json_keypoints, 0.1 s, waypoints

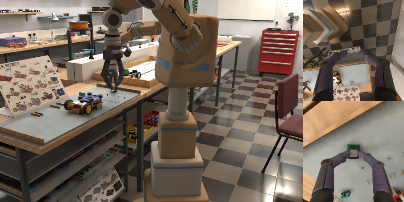R 363 -520 33, 0 0 -100, -51 86 1, 17, tips 0 -16 146, 0 18 148. L 308 307 301, 0 0 -100, 63 78 0, 31, tips 0 24 146, 0 -23 147. Base. Camera 240 1385 588, -7 -95 -32, -100 7 2
{"right": {"points": [363.4, -520.1, 153.1, 372.4, -535.5, 33.0, 353.6, -503.7, 33.2], "thumb": [0.0, -15.7, 145.8], "index": [0.0, 17.9, 147.5]}, "left": {"points": [307.9, 307.7, 421.1, 323.7, 326.8, 301.0, 292.1, 287.4, 301.2], "thumb": [0.0, 23.9, 145.8], "index": [0.0, -23.3, 146.8]}, "base": [0.0, 0.0, 0.000]}

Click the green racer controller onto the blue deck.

{"right": {"points": [363.2, -520.5, 152.8, 368.4, -529.6, 32.8, 357.2, -510.7, 32.9], "thumb": [0.0, 8.4, 133.2], "index": [0.0, -18.0, 126.7]}, "left": {"points": [307.6, 307.7, 421.2, 323.7, 326.8, 301.1, 291.9, 287.1, 301.4], "index": [0.0, -23.7, 147.0]}, "base": [0.6, -0.2, -0.001]}
